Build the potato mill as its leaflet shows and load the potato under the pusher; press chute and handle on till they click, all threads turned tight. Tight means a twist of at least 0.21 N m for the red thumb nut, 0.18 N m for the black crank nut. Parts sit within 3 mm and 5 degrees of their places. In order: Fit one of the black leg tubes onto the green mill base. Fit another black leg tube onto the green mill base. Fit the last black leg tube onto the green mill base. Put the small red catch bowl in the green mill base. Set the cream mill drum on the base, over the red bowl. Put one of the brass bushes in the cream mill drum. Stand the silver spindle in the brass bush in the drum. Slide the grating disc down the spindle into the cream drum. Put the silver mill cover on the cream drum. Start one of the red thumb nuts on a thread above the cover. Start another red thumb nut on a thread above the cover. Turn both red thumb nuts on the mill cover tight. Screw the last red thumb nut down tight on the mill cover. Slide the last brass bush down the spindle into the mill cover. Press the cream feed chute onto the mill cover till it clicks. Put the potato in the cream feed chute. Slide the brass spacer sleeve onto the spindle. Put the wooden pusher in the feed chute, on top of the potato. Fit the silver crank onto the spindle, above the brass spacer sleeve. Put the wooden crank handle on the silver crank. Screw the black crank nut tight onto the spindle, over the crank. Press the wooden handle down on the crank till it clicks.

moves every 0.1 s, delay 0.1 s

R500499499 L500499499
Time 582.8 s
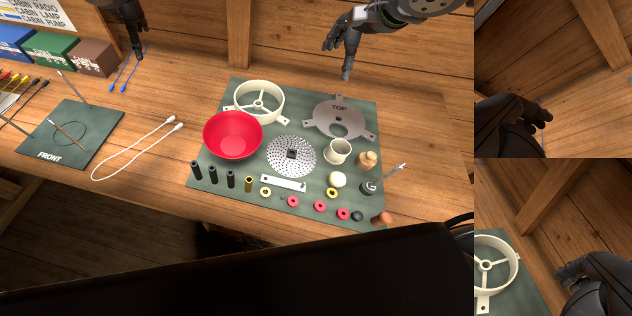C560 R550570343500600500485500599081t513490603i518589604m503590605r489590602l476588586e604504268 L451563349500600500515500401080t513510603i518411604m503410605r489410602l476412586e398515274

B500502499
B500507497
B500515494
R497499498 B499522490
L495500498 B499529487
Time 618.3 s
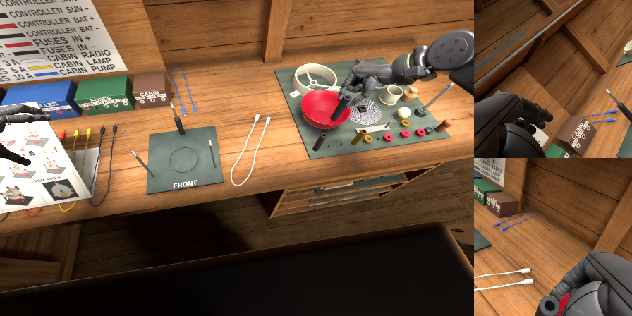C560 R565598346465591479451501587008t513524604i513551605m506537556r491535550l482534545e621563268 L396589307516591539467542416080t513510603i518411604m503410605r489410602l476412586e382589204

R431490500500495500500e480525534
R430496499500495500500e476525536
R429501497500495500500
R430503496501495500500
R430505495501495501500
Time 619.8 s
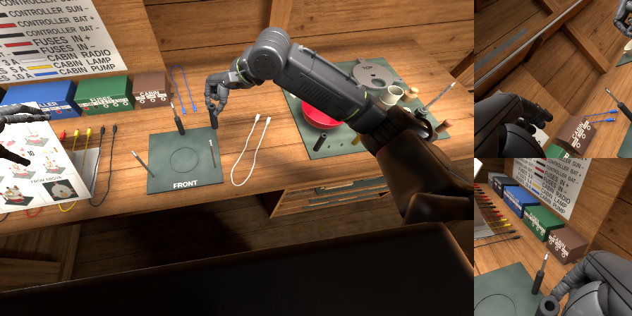C560 R480601338472592472434502575008t513524604i513551605m506537556r491535550l482534545e577585305 L396589307516591539467542416080t513510603i518411604m503410605r489410602l476412586e383589203

R436492476500495501500e447492516
R438489472500495501500e448488514
R439487469500495501500e450479514
R441487467500495500500e452471513
R443488466500495500500e450475508
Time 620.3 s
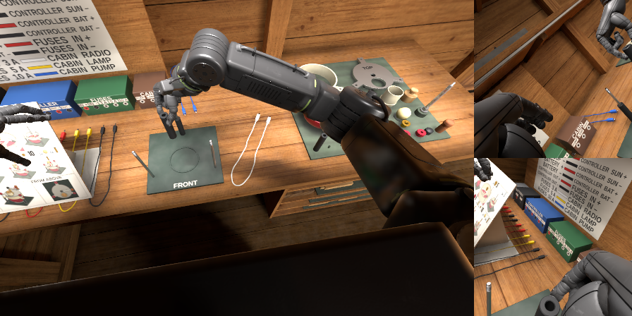C560 R453597327474592469428503569008t513524604i513551605m506537556r491535550l482534545e556580313 L396589307516591539467542416080t513510603i518411604m503410605r489410602l476412586e383589203

R446492471e450482502
R452497477500498501500
R464503486
R477508493
R489507497
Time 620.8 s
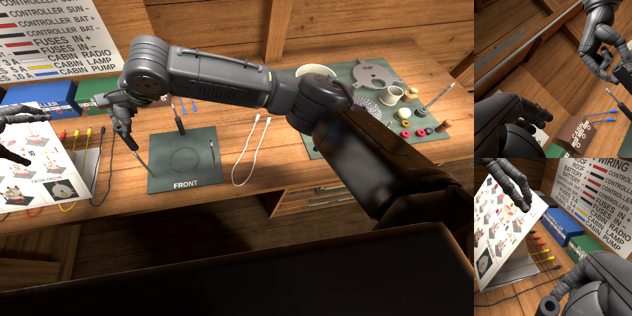C560 R433596318476592468425503566008t513524604i513551605m506537556r491535550l482534545e537573314 L396589307516591539467542416080t513510603i518411604m503410605r489410602l476412586e383589203

R496504499
hold
hold
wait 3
R503499500
hold
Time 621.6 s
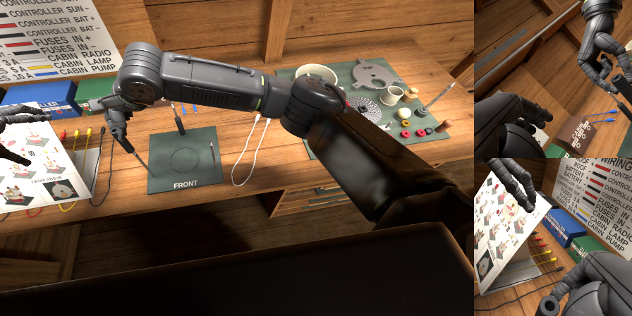C560 R431598317475591468425503566008t513524604i513551605m506537556r491535550l482534545e534574313 L396589307516591539467542416080t513510603i518411604m503410605r489410602l476412586e383589203

hold
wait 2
R502500499
R502501499
R502503499
R502504499
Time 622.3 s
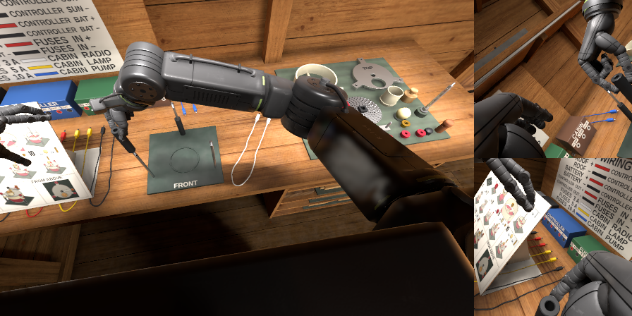C560 R431598318475591468425503566008t513524604i513551605m506537556r491535550l482534545e534574313 L396589307516591539467542416080t513510603i518411604m503410605r489410602l476412586e383589203

R502505499
R501505499
R501506499
R501505499
hold
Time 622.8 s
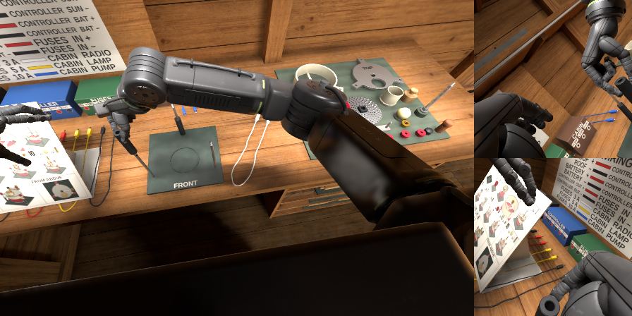C560 R431601318475591468425503566008t513524604i513551605m506537556r491535550l482534545e535576313 L396589307516591539467542416080t513510603i518411604m503410605r489410602l476412586e383589203

R502501499
hold
hold
hold
R501505499
R501513499501499499500
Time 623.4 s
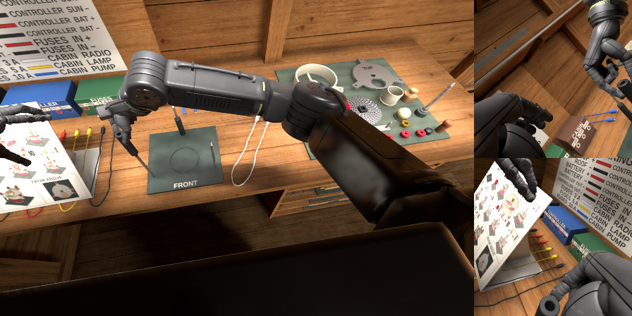C560 R432601318475591468425503566008t513524604i513551605m506537556r491535550l482534545e535576313 L396589307516591539467542416080t513510603i518411604m503410605r489410602l476412586e383589203

R501523499
R501530499
R501536499500500500500
R501540499
R502540499e501518493 L501499499
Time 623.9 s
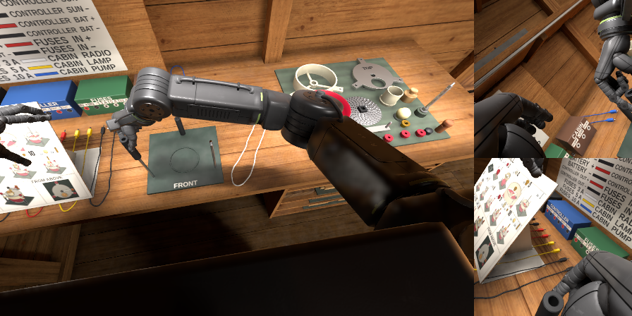C560 R431611318476592469425503566008t513524604i513551605m506537556r491535550l482534545e535581311 L396589307516591539467542416080t513510603i518411604m503410605r489410602l476412586e383589203

R502541499e501517492
R502540499e500516492
R502540499
R502536499
R502531499t501508498
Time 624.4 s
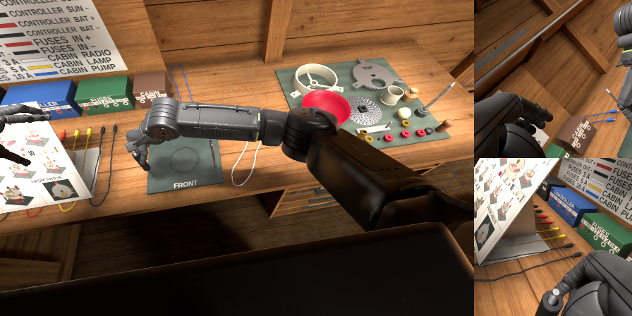C560 R431629318476592468425503566008t513524604i513551605m506537556r491535550l482534545e535589307 L396589307516591539467542416080t513510603i518411604m503410605r489410602l476412586e383589203

R502524499
R502517499
R501510499
hold
hold
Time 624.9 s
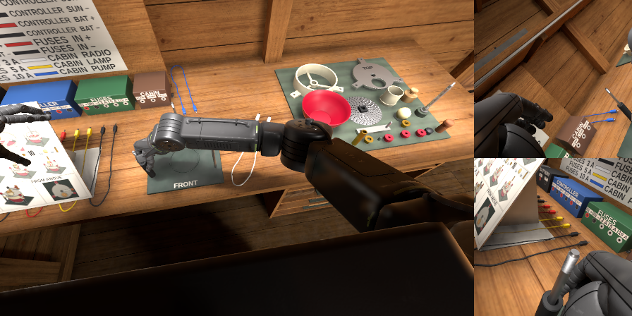C560 R432638318476592468425503566007t513524604i513551605m506537556r491535550l482534545e535592305 L396589307516591539467542416080t513510603i518411604m503410605r489410602l476412586e383589203

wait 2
Rt500504499i500497499
Rt500501500i500499500
Rt500499500i500501500
Rt500498500i500501500
Rt500498500i500502500
Rt500497500i500503500
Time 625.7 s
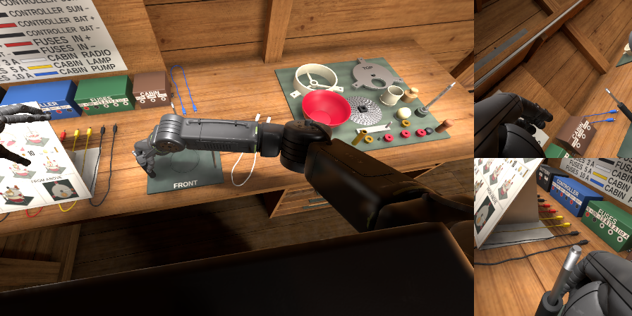C560 R431638318476592469425503566010t513522605i513553606m506537556r491535550l482534545e535593305 L396589307516591539467542416080t513510603i518411604m503410605r489410602l476412586e383589203

Rt500492500i500510500m500500502r500500502l500500501
Rt500494500m500499503r500500503l500500502
Rt500497500m500499503l500500503
Rm500500504
Rr500500502
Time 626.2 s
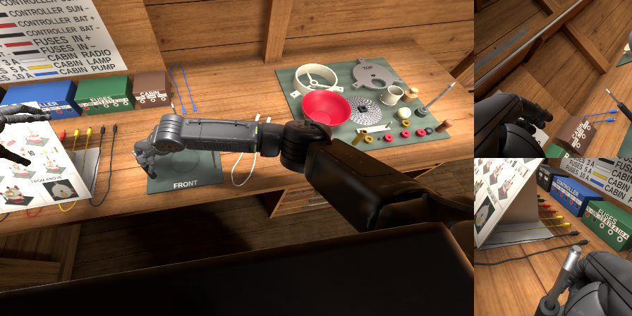C560 R431638318476592469425503566021t513516605i513563606m506536560r491535553l482534548e535593305 L396589307516591539467542416080t513510603i518411604m503410605r489410602l476412586e383589203

Rm500500503l500500501
R502495499
R502486499
R501475499r500499501l500500501
R501466499
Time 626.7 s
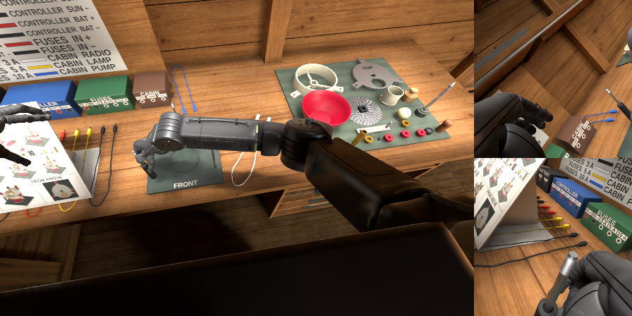C560 R432636318476592469425503566021t513516605i513563606m506536562r491535554l482534549e535592305 L396589307516591539467542416080t513510603i518411604m503410605r489410602l476412586e383589203

R501464499
R501469499l501499500e500484509
R501479499
R501488499l501499500
Rl500500501
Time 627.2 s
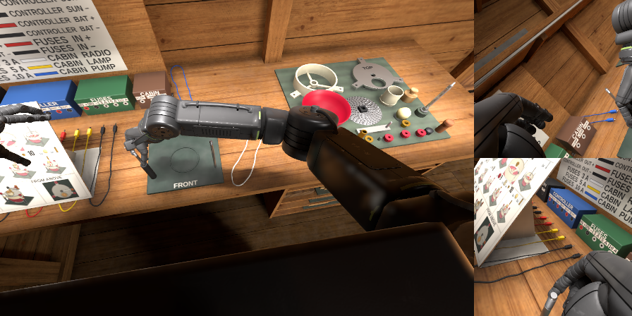C560 R432624318476592469425503566021t513516605i513563606m506536562r491534555l482533549e535586309 L396589307516591539467542416080t513510603i518411604m503410605r489410602l476412586e383589203

hold
hold
hold
R510497503
R520494508
R535494519500502500500
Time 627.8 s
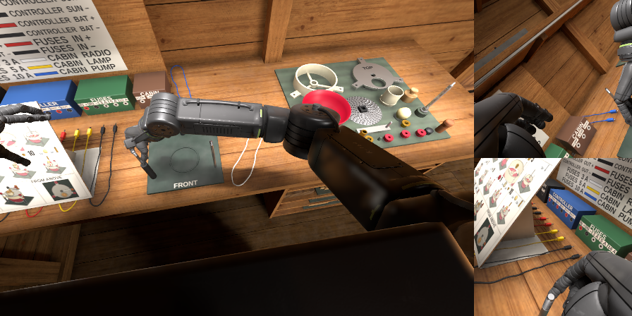C560 R434623319476592469425503566021t513516605i513563606m506536562r491534555l482533550e538586309 L396589307516591539467542416080t513510603i518411604m503410605r489410602l476412586e383589203

R546496530500503500500
R553498539500504500500
R555500544500504501500
R556500545500505501500
R557501544500505500500e542492500
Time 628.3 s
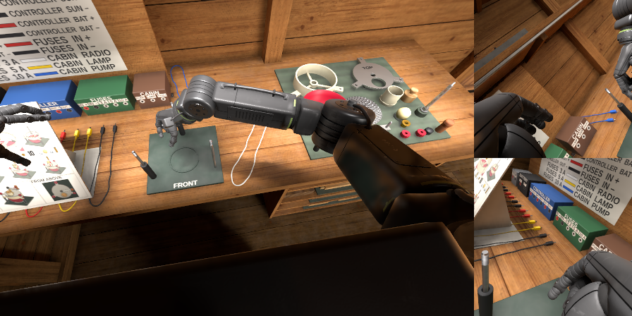C560 R454622334473592470429502570021t513516605i513563606m506536562r491534555l482533550e555585311 L396589307516591539467542416080t513510603i518411604m503410605r489410602l476412586e383589203

R559501541500506500500e543492497
R562502537501506500500e543492495
R565502531500507500500
R568502526500507500500
R570502519500507500500
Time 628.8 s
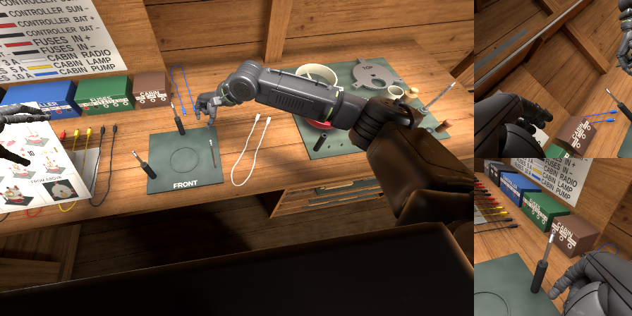C560 R477623348471592473435502576021t513516605i513563606m506536562r491534555l482533550e570582309 L396589307516591539467542416080t513510603i518411604m503410605r489410602l476412586e383589203

R571502513501507501500
R572502507501507501500
R573503502500507500500
R573503497500507500500e550487469
R572503493500507500500
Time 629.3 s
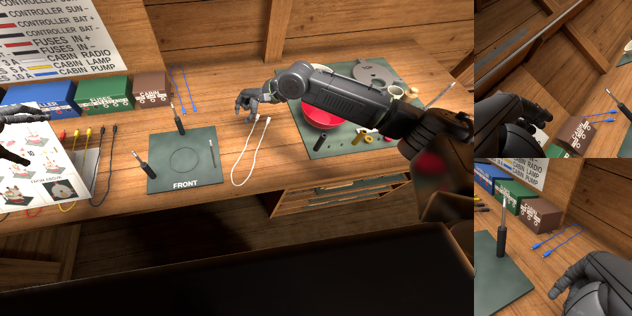C560 R509624353467592477444500583021t513516605i513563606m506536562r491534555l482533550e596579297 L396589307516591539467542416080t513510603i518411604m503410605r489410602l476412586e383589203

R572503489500507500500
R572502487500507500500
R571503485500506500500
R571503484500505501500
R570503484499505501500
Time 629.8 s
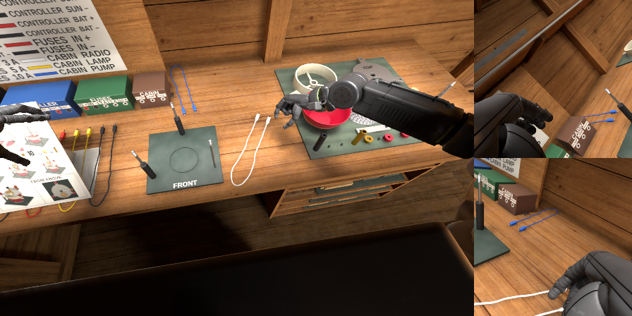C560 R539625348464591481452500588021t513516605i513563606m506536562r491534555l482533550e613572280 L396589307516591539467542416080t513510603i518411604m503410605r489410602l476412586e383589203

R570503485499504500500
R565504487499503500500
R558505491500502500500
R544506495
R531506498
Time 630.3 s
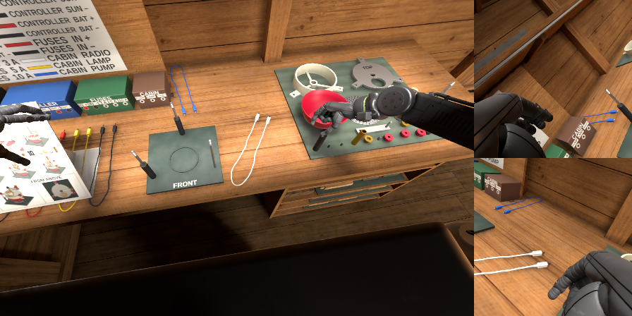C560 R563627344463591482456500590021t513516605i513563606m506536562r491534555l482533550e621565269 L396589307516591539467542416080t513510603i518411604m503410605r489410602l476412586e382589203

R517505499
R508503499
hold
hold
hold
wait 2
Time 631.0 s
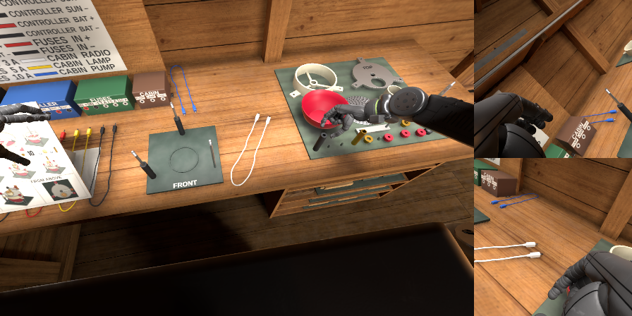C560 R569629344463591482456500590021t513516605i513563606m506536562r491534555l482533550e622563267 L396589307516591539467542416080t513510603i518411604m503410605r489410602l476412586e382589203

R499500499
R498500499
hold
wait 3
R500505499
R501512500
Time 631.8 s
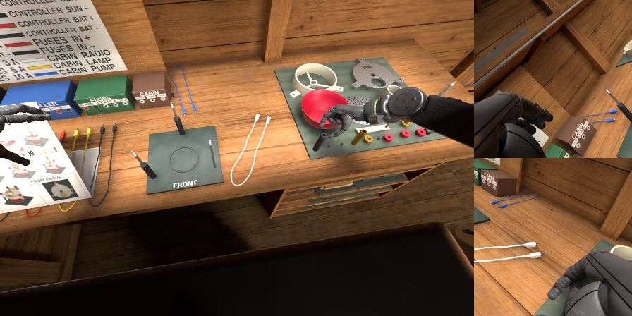C560 R568629344463591482456500590021t513516605i513563606m506536562r491534555l482533550e622564267 L396589307516591539467542416080t513510603i518411604m503410605r489410602l476412586e382589203

R501518500500501499500
R501520500
R500520499
R500517498
hold
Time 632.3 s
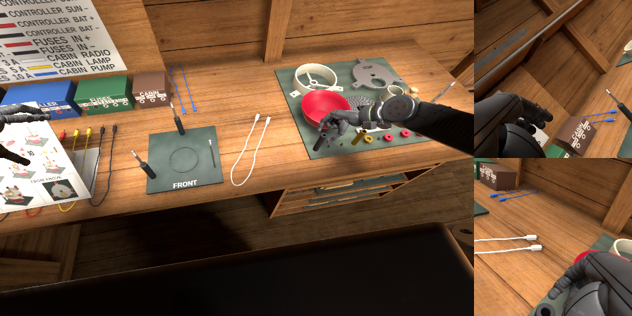C560 R568636344464591482457500590021t513516605i513563606m506536562r491534555l482533550e620567268 L396589307516591539467542416080t513510603i518411604m503410605r489410602l476412586e382589203

R500505499
R500501499
Rt500503500i500496500
Rt500505500i500494500
Rt500505500i500494500
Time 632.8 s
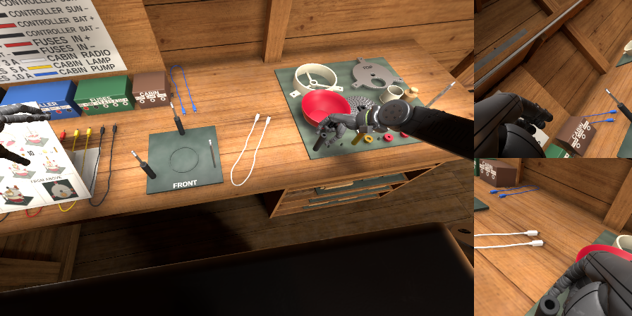C560 R569638344464591482457500590020t513517605i513562606m506536562r491534555l482533550e620568268 L396589307516591539467542416080t513510603i518411604m503410605r489410602l476412586e382589203

Rt500505500i500493500
Rt500504500i500494500
Rt500504500i500493500
Rt500504500i501493500
Rt500501500i500496499
